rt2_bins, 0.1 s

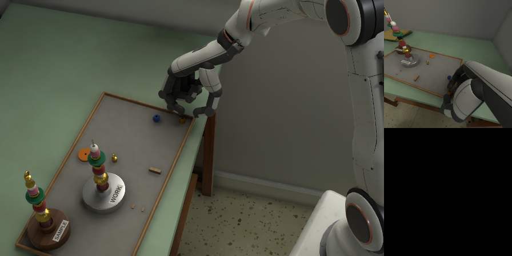R 542 -139 41, -21 45 -87, 97 22 -13, 7, tips 24 46 155, 25 88 157, 9 61 105, -14 57 94, -31 56 85. Base. Camera 102 588 1144, 30 -51 -80, -86 -52 0

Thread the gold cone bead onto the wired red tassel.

0 130 128 126 128 128 128 242 128 128 128 128 128 128 128 128 128 128 128 128 128 128 128 128 128 128
